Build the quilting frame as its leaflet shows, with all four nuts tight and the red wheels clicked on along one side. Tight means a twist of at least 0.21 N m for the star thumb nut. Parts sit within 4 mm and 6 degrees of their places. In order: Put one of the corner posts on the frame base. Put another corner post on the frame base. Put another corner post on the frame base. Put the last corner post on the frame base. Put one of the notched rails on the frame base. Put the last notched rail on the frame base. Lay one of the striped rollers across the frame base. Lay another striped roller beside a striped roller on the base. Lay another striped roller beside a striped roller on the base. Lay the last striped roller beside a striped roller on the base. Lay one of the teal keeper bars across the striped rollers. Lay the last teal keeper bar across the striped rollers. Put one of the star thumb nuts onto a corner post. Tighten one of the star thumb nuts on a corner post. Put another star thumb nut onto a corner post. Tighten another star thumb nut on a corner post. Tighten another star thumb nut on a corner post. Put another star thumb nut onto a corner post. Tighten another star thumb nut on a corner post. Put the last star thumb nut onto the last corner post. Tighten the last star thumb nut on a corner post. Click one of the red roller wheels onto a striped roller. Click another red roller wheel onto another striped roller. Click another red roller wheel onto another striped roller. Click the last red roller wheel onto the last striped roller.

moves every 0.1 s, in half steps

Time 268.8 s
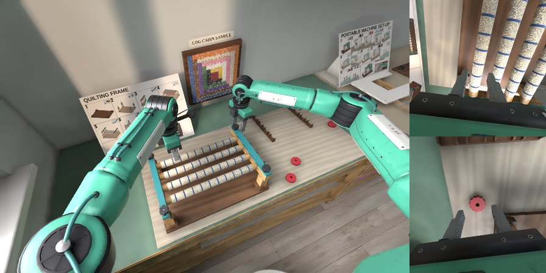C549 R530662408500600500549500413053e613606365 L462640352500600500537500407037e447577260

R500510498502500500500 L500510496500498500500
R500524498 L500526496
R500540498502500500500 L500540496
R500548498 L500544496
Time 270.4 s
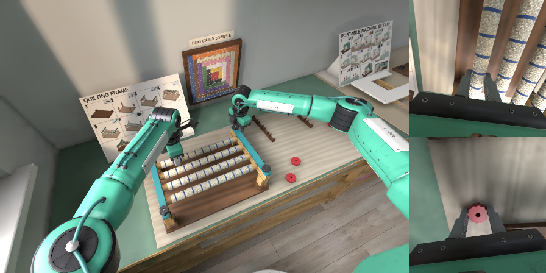C549 R530672409500600501549501413038e612610364 L462651352499600500538500408024e446582260

R500498498
hold
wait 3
R500488496
R500478496500498502500
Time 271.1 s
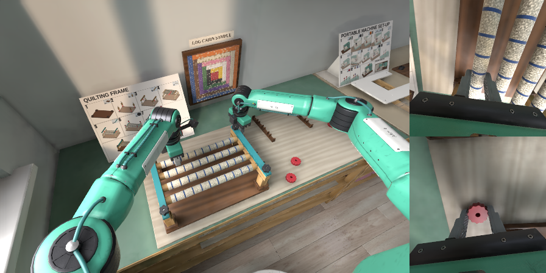C549 R530672409500600502549502413038e613610364 L462651352499600500538500408024e446582260

R502466492498494510500
R507456486493490520500
R511454477486478539500
R514458467483468557500
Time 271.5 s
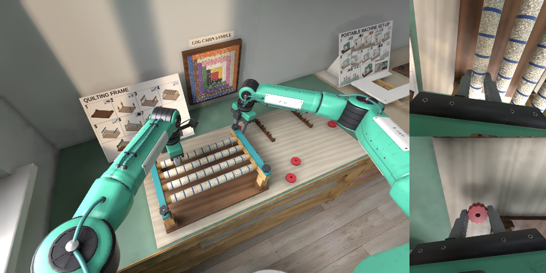C549 R531664406485599496556505417038e621609363 L462651352499600500538500408024e446582261

R520464457484462573500
R522466451486460585500
R524464451490462592500
R526462453495466596500
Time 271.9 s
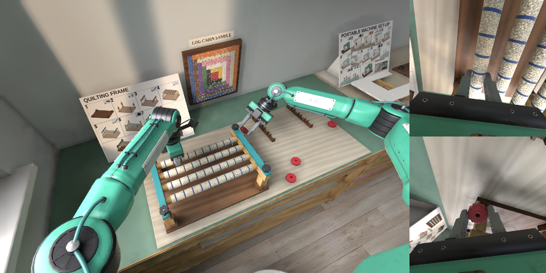C549 R536657397437574476567535434038e645613355 L462651352499600500538500408024e446582260

R528460453501472598500
R528460455503478596500e552530460
R518462459506486586500 Le508498506
R502468460507492572500
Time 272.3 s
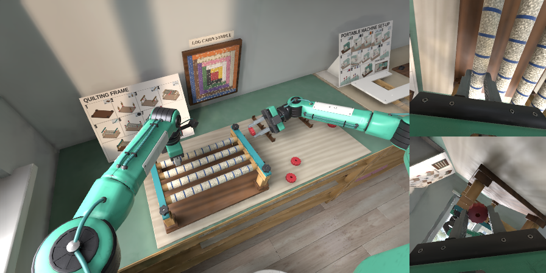C549 R540650388409523464540574445038e658618346 L462651352499600500538500408024e446582260

R482478463506496550500
R467486468503498530500
R467492476501500514500
R477498485
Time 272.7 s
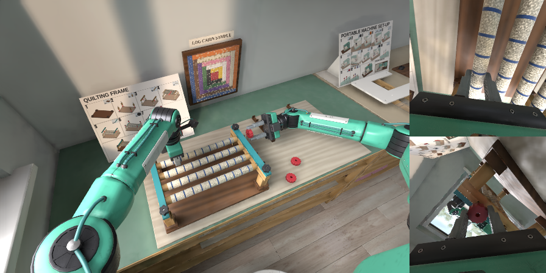C549 R535647382407500463521583448038e656625344 L462651352499600500538500408024e447582261

R490498492
R496498496
hold
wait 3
R498500496
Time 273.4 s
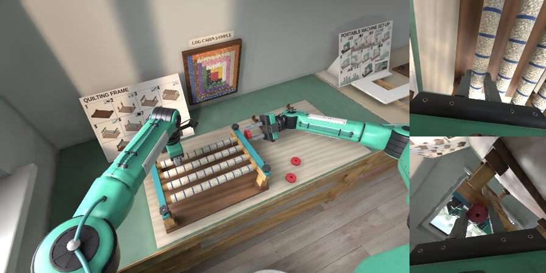C549 R534647381407500463521583448038e656626344 L462651352499600500538500408024e447582261

R494502496
R492500494
R492498494
R490498494
